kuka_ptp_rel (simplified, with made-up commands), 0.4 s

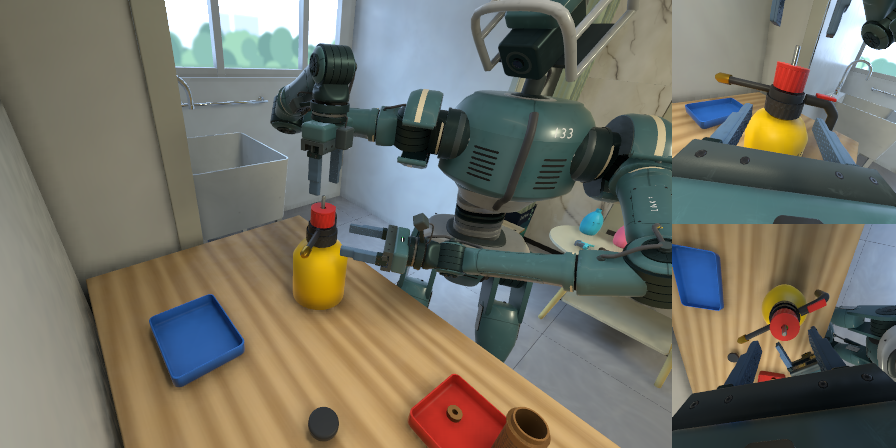R joints 74 84 -44 127 -72 115 145, 300 -357 293, 0 0 -100, -99 16 0, 66. L joints 75 -5 -114 97 -57 -31 -48, 293 -293 172, 9 -100 0, -100 -9 0, 84. Torso joints 433. Base. Camera 851 -161 534, -83 -25 -50, -33 94 7

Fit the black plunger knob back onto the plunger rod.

R: PTP_REL {A1 28.29, A2 -0.37, A3 -26.69, A4 -1.84, A5 2.69, A6 -0.14, A7 -0.11}
L: PTP_REL {A1 1.03, A2 3.19, A3 -0.63, A4 4.15, A5 0.08, A6 -0.96, A7 -0.68}
SET_torso({t1 3.6})
